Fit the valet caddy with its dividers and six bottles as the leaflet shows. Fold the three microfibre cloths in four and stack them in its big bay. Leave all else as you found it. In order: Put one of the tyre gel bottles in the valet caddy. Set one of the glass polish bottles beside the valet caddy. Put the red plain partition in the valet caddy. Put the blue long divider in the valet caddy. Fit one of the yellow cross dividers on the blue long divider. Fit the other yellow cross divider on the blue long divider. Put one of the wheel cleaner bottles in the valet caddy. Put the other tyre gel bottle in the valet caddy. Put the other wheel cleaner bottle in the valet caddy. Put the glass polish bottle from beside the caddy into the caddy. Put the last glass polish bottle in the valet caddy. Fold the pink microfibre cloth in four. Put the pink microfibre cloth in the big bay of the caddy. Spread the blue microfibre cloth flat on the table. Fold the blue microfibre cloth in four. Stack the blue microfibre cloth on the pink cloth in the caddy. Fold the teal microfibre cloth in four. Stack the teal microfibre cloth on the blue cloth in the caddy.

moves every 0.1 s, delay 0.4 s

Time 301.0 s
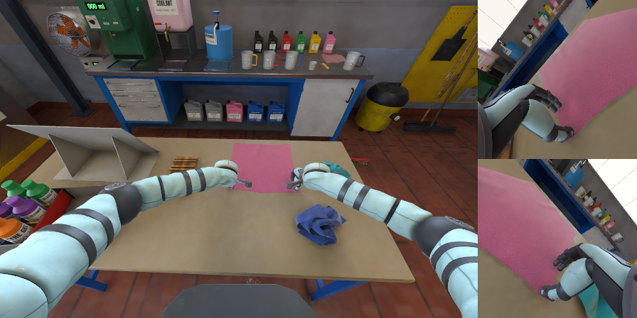C547 R555657363500600500504500600041t513513605i518566605m503566605e599594283 L489658366500600500496500400039t513487604i517435605m503435605e429591302 E500545

R499499499t500502500i500498500m500498500 L499501499t500497500i500502500m500501500
R499500499t500509499i500494500m500496500 L500500499t501488498i500508499m500505499
Rt501517496i500489498m500493499 L500500499t500502501i500500501m500502501
Rt500500501i500498500m500497500 Lt500495500i500503500m500502500
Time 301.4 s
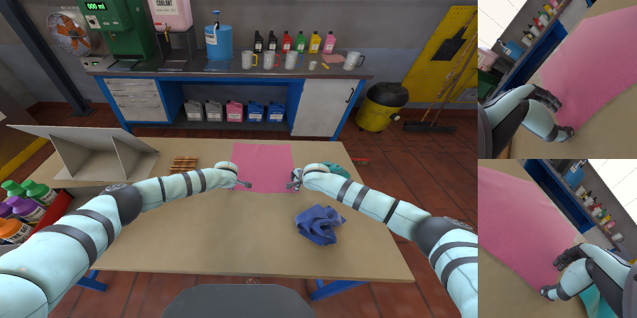C547 R554658364500600500504500600040t513513605i518565605m503566605e599594284 L489659366500600500496500400038t513486604i517435605m503435605e430592302 E500545

R500499499t500495501 Lt501488497i500508498m500505499
R500500499t499491502 L499501499t501486496i500510497m500506498
R499500499 Lt500492498i500506499m500504499
Lt499501501i500500501
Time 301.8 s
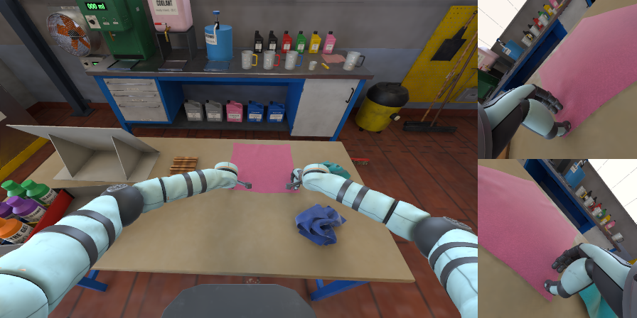C547 R554658364500600500504500600019t513527603i518556604m503560604e599594284 L489660366500600500496500400026t513478604i517441605m503439605e430592302 E500545

R500499499 L499500499t499505502i500497501m500500501
R500500499 Lt499505502i500498501
L499501499i500497501m500500501
R499500500 Lt500504501
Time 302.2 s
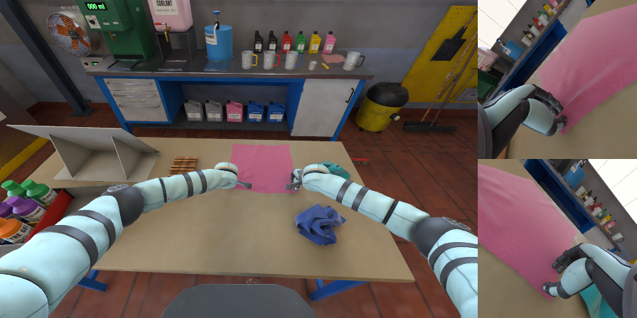C547 R554659363500600500504500600029t513519605i518560605m503560605e599595284 L489660366500600500496500400008t514467601i517449603m503444603e430592302 E500545

Rt500502499 Lt500504501
R499500499t501509498i500496499m500498499 Lt500506501i500496501m500499501
Rt501518496i500490498m500495499 Lt499508501i500495501m500498501
R499500499t502525492i500485496m500492498
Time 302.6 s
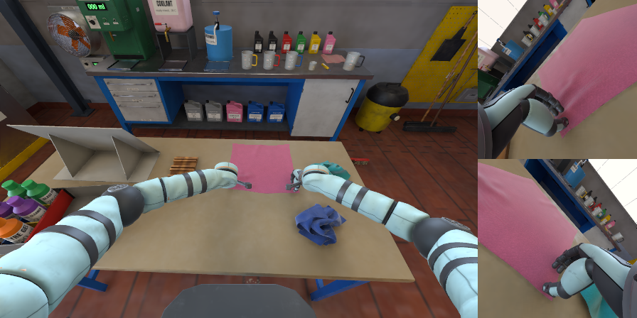C547 R555659364500600500504500600029t513519605i518560605m503560605e598595284 L489660367500600501496501400012t513470603i517448604m503444604e430592302 E500545

R499500500t502521492i499487496m500493498 Lt500507501i500495501m500497501
R499500500t501509497i500494498m500495499 Lt500507502i501495501
Rt500500501i500498500m500499501 L499501498t500507502i501495501m500497501
R499500499t500497502i500500501m500501501 Li501495501
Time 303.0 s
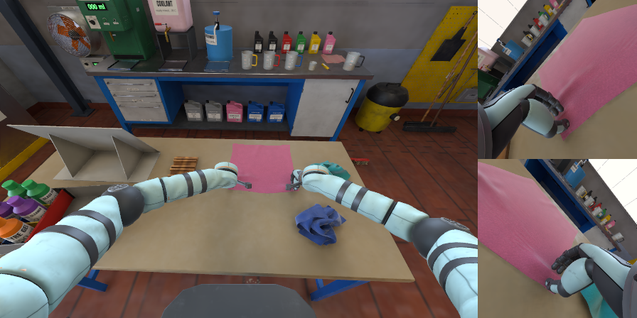C547 R555660364500600500504500600007t514534601i518551603m503556604e598595284 L489660367500600501496501400018t513475603i517445604m503444604e430592302 E500545

R499501499t500495502i500501501m500501501 Lt500507501i500496501m500498501
Rt500495502 Lt500507501
Rt500495502i500502501m500501501 L499501499
Rt499496502i500503502m500502502 Lt500507501
Rt499495502 Lt500497500i500503500m500501500
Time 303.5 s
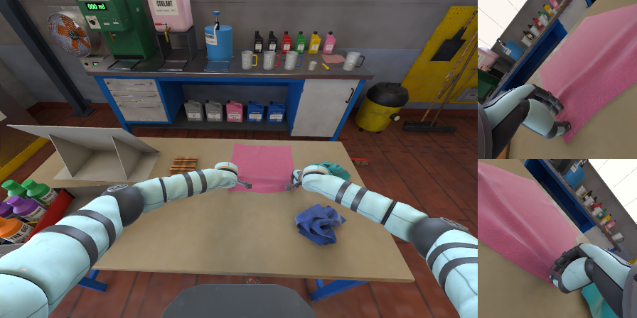C547 R555660364500600501504499600001t513537601i518550603m503552603e598595284 L489660367500600500496500400023t513477604i518442605m503442605e430592302 E500545

Rt499494501i500504501 Lt501485496i499511497m500505498
Rt500492501i500505501m500503501 Lt502474491i499518494m500509497
Rt500492501i500505501 Lt503474490i499517494m500509497
R500501499t500492502i500505501m500504501 L500500500t501488495i500508497m500505499
Rt500492501i501506501m500504501 L500500500t501496499i500504500m500501501
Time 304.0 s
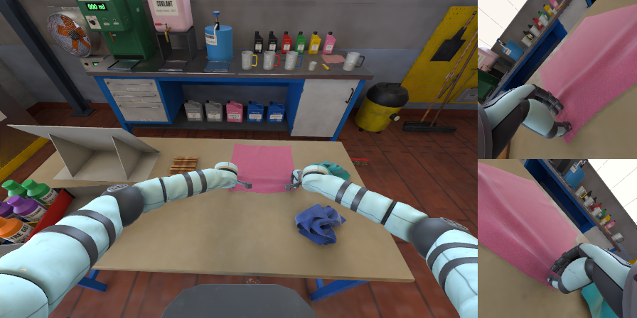C546 R554660364500600501504499600007t513531603i517550604m503552604e598595284 L489660367500600500496500400019t513475604i518444605m503443605e430592302 E500545

Rt500493501i501505501m500504501 Lt500499500i500502500m500499501
Rt500493501i501504501m500503501 L500501499t500502501i500501500m500499501
Rt500499501i500502501m500501501 Lt500502501i500500501m500499501
Rt501514497i499493498m500496499 Lt500505502i500498501m500498501
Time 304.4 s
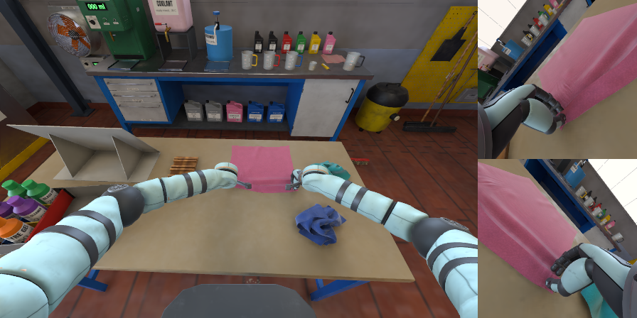C546 R555660364500600501504499600016t513526604i517554605m503555605e598595284 L489660367500600500496500400000t513463601i517452603m503451603e431592302 E500545

Rt503528490i499483494m500491497 Lt500508503i501496502m500497502
Rt505535482i499477490m500487495 Lt499509503i501495502
Rt504526485m500490496 Lt500503501i500497501m500498501
R499500499i499483492m500493497 L499501499t501495499i500503500m500501500
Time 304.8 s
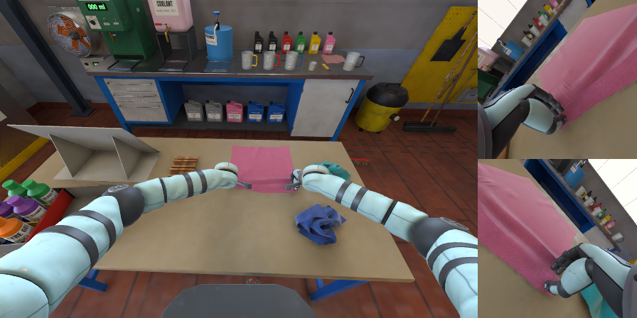C546 R555660364500600501504499600021t513523604i518556605m504556605e598595284 L489660367500600501496501400002t513465602i517452604m503450604e431592302 E500545

Rt503521488i499483493 Lt501488496i500507498m500504499
R499501499t502519490i498485494m501496499
Rt502516492i499486495 Lt500494498i500504499
Rt502512495i502489496m501498500 Lt500497499i500502499m500500501
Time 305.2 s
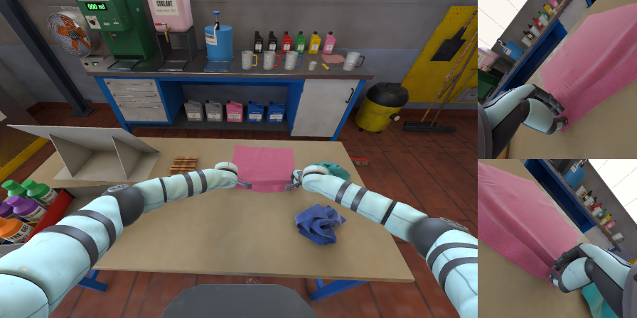C546 R555660364500600501504499600000t514538600i518548603m503546602e598595284 L489660367500600501496501400006t513468603i517451604m503449604e431592302 E500545

Rt504518491i503485494m500496500 Lt501491497i499506498m500502500
L500502498t502484493i499511495m500504498
Rt503524486i498481491m500493497 Lt503475486i499517492m500508496
Rt502526484i495481490m500493496 L499502499t504471482i499521489m501509495
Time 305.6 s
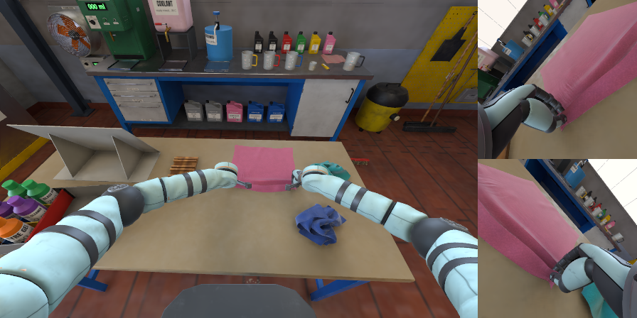C546 R555660364500600501504499600000t513538601i515548604m504545602e598595284 L490660367500600501496501400000t513465603i518453604m503452604e431592302 E500545

Ri495480490m501493496 Lt505471482
Rt502526484 L499501499i500522489
Ri497479489
Ri498478489 Lt505471482
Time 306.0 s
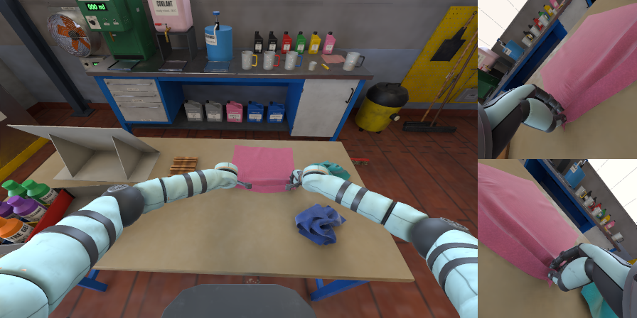C546 R554660364499600501504499600000t516538601i521547604m504543603e598595284 L490660367500600501496501400000t512464602i516452604m503455603e430592302 E500545

Rt503527483
Lm499509496
hold
Rm499493497 Lt505470481i498523488
hold
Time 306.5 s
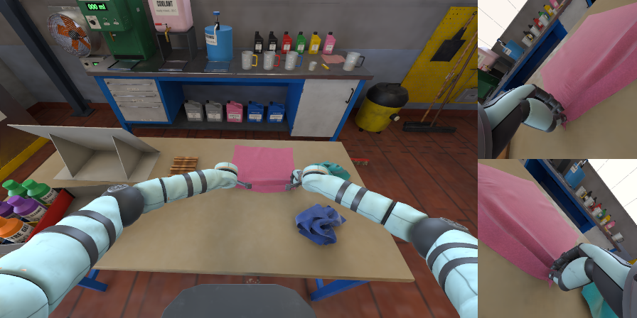C546 R554660364499600501504499600000t515538601i518547604m505543602e598595284 L489660367500600501496501400000t513463602i518452604m505454603e431592302 E500545

hold
Lm502506497
Ri498478488
R501501499 L500500500
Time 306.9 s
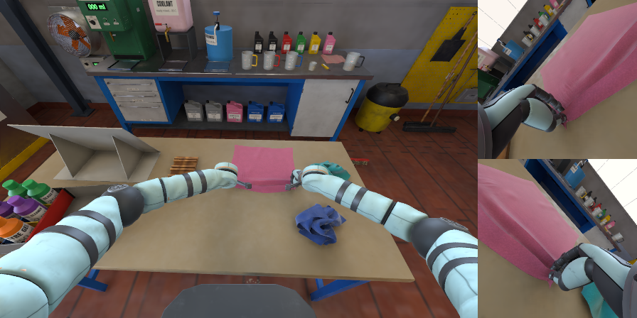C546 R554660364499600501504499600000t514538602i518547604m504543602e598595284 L490660367500600501496501400000t514463602i518452604m502457603e431592302 E500545

R501496499 L500495500
R500490499499501499500 L500489499m500507496
R499484499t503528482 L500483499t504469481i497524488
R499480498 L499480498
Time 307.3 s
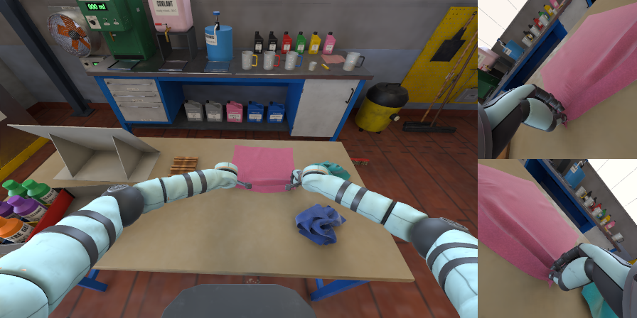C546 R554660364499600501504499600000t514538602i518547604m504542602e598595284 L489660367500600501496501400000t514463603i519452605m504457603e431592302 E500545

R497478498 L497478497499501499500
R495478498i498477488 L495478497t504469480
R493479497 L492479497i498525487m501508496
R490480497 L490481496500499500500
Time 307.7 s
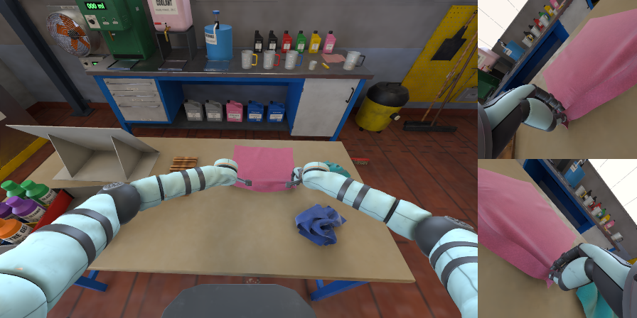C547 R554655363500600500505500600000t514538602i518547604m504542602e599594283 L489655366500600500496500400000t514463603i519452605m503457603e429591302 E500545

R488481496m501493496 L489482495t504468480i498525487e487491502
R486483495499499500500 L487483494
R485483495 L485483494
R485483495 L485483494i498526486
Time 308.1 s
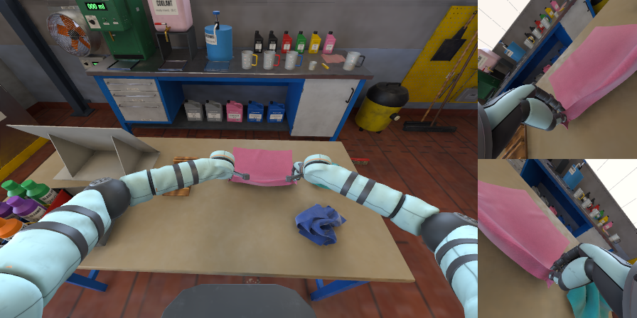C547 R552647363500600500505500600000t514538602i518547605m504542602e601591284 L487646365501600500495500400000t514463603i518452605m504457603e424588303 E500545

R486483495m498492496 L486484493500499500500
R486483494500499500500 L486484494
R486483495 L486484494
R486484495t503529482 L486484494t504467479
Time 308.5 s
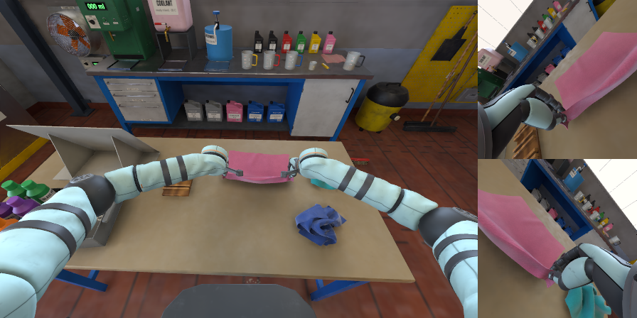C547 R546639361500600499504501600000t515538602i518547605m506543603e600589287 L481638363501600500496500400000t514463603i518452605m504457603e414584303 E500545

R485484494e495494508 L486484493499499501500
R485484493500499500500 L486484492
R486485491i498476487 L486485491m500509495
R487488489m502492496 L487488488
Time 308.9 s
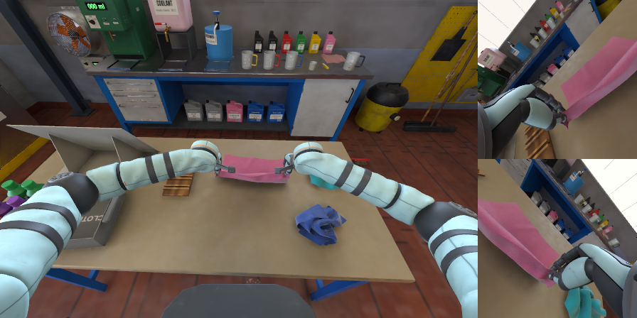C547 R540632359500600499503501600000t514538602i517547605m503542603e598588289 L475632361501600500497500400000t514463603i518452605m504457603e408581301 E500545

R488490485i498476487 L488490484500499500500
R489493482t503529481 L489493482
R491497481 L490497481
R492500480 L492499480
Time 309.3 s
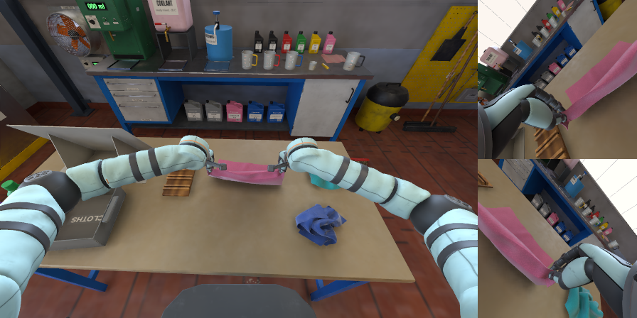C547 R533626355500600499502501600000t515539602i518547605m504543603e596586292 L469626357500600500498499400000t514463603i518452605m502459603e401578299 E500545

R494501479 L494501479
R495502479 L495503479e490499493
R496504479 L496503479
R496505480 L497504479
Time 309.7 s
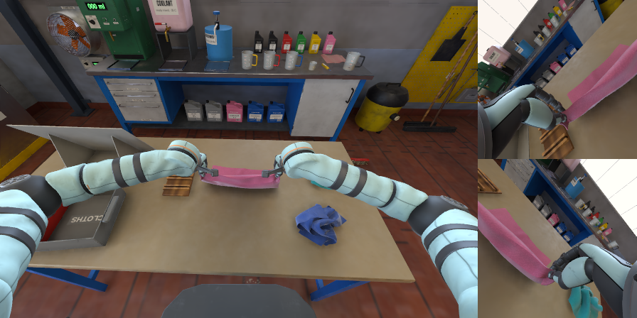C547 R530625349500600499502501600000t516539602i519547605m507542604e596587292 L465624350500600500498500400000t514463603i518452605m502459603e396577296 E500545

R497505480 L497505479
R498505479 L497506480
R499506479 L499507480
R499507480 L500507480
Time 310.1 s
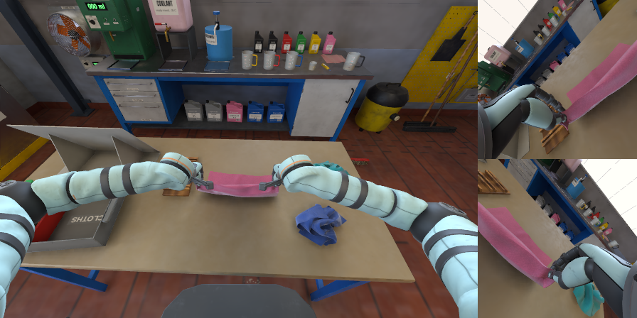C547 R527627340500600499502501600000t516539602i519547605m507542603e596590290 L463626341500600500498500400000t514463603i518452605m502459603e392577293 E500545

R500508480 L500508480
R500507481 L500507481
R500506483 L500506482
R499505485 L500505485
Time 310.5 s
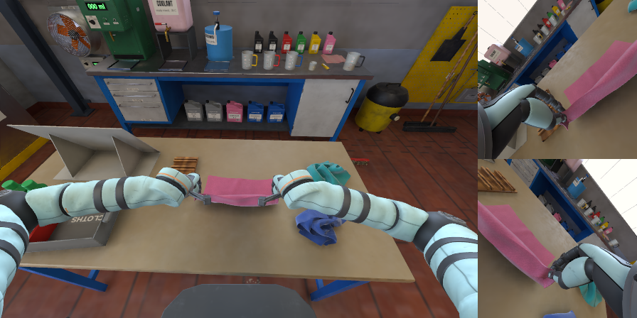C547 R527630331500600499502501600000t516539602i519547605m507542603e597593286 L462629332500600500498500400000t514463603i518452605m502459603e389580290 E500545

R499504488 L500504488
R500502492 L500502491
hold
R500500498
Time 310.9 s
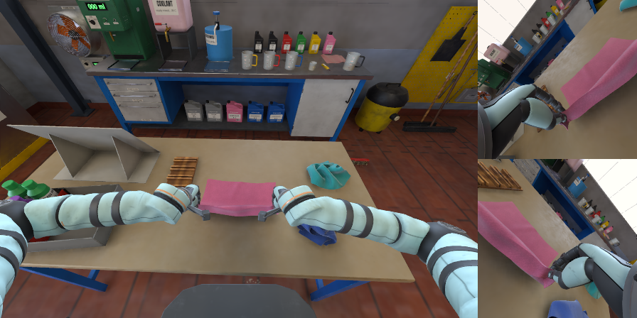C547 R526634323500600499502501600000t516539602i519547605m507542603e598598282 L462633324500600500499500400000t514463603i518452605m502459603e388584286 E500545

hold
L500499499
hold
hold
